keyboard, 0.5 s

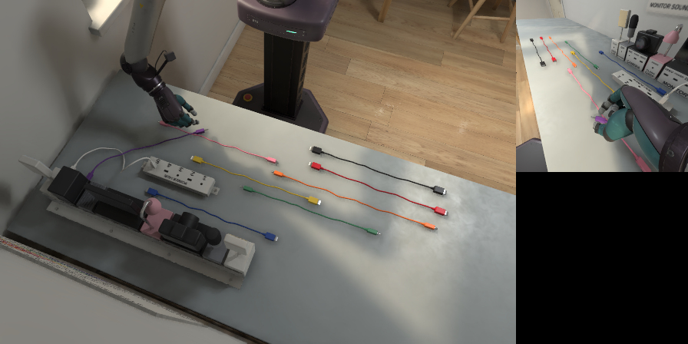R -215 953 641, 53 84 14, 26 0 -96, 8, tips 15 31 124, 16 63 125, 6 43 74, -10 40 66, -21 39 60. Base. Camera 1797, -1 90 43, 100 1 0

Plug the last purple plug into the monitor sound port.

> f6 s2 thumb 1 -2 0 index -1 3 0
